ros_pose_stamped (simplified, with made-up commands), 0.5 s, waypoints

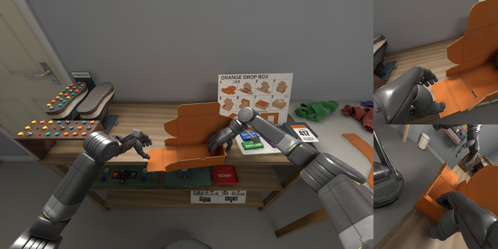R 515 -162 822, 0 -1 -100, -20 98 -1, 59, tips 15 9 124, 21 84 125, 4 84 125, -13 85 121, -27 87 109. L 463 167 903, 5 -42 -91, -99 -13 1, 56, tips 15 -11 124, 21 -82 125, 4 -82 125, -13 -83 121, -28 -85 109. Base. Head 0 42. Camera 89 0 1409, 73 0 -69, 0 -100 0
right_pose: {position: {x: 0.5146, y: -0.1624, z: 0.8220}, orientation: {x: -0.099, y: 0.995, z: -0.005, w: 0.001}}
right_gripper: {position: 0.0593}
right_thumb: {thumb_x: 0.0150, thumb_y: 0.0094, thumb_z: 0.1239}
right_index: {index_x: 0.0205, index_y: 0.0839, index_z: 0.1253}
right_middle: {middle_x: 0.0035, middle_y: 0.0836, middle_z: 0.1250}
right_ring: {ring_x: -0.0127, ring_y: 0.0849, ring_z: 0.1213}
right_little: {little_x: -0.0274, little_y: 0.0867, little_z: 0.1089}
left_pose: {position: {x: 0.4633, y: 0.1666, z: 0.9031}, orientation: {x: 0.735, y: -0.643, z: 0.160, w: 0.146}}
left_gripper: {position: 0.0561}
left_thumb: {thumb_x: 0.0146, thumb_y: -0.0111, thumb_z: 0.1242}
left_index: {index_x: 0.0209, index_y: -0.0821, index_z: 0.1254}
left_middle: {middle_x: 0.0039, middle_y: -0.0823, middle_z: 0.1253}
left_ring: {ring_x: -0.0127, ring_y: -0.0831, ring_z: 0.1213}
left_little: {little_x: -0.0275, little_y: -0.0849, little_z: 0.1093}
base: {forward: 0.0000, left: 0.0000, turn_left: 0.000}
head: {pan: 0.002, tilt: 0.731}

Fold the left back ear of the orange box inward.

right_pose: {position: {x: 0.5144, y: -0.1624, z: 0.8318}, orientation: {x: -0.099, y: 0.995, z: -0.005, w: 0.001}}
right_thumb: {thumb_x: 0.0150, thumb_y: 0.0090, thumb_z: 0.1242}
right_index: {index_x: 0.0205, index_y: 0.0837, index_z: 0.1255}
right_middle: {middle_x: 0.0036, middle_y: 0.0837, middle_z: 0.1250}
right_ring: {ring_x: -0.0127, ring_y: 0.0851, ring_z: 0.1213}
right_little: {little_x: -0.0273, little_y: 0.0870, little_z: 0.1088}
left_pose: {position: {x: 0.4635, y: 0.1667, z: 0.9030}, orientation: {x: 0.735, y: -0.643, z: 0.160, w: 0.146}}
left_gripper: {position: 0.0558}
left_thumb: {thumb_x: 0.0146, thumb_y: -0.0112, thumb_z: 0.1243}
left_index: {index_x: 0.0209, index_y: -0.0819, index_z: 0.1256}
left_middle: {middle_x: 0.0039, middle_y: -0.0824, middle_z: 0.1252}
left_ring: {ring_x: -0.0127, ring_y: -0.0830, ring_z: 0.1212}
left_little: {little_x: -0.0274, little_y: -0.0844, little_z: 0.1093}
base: {forward: -0.0001, left: 0.0000, turn_left: 0.000}
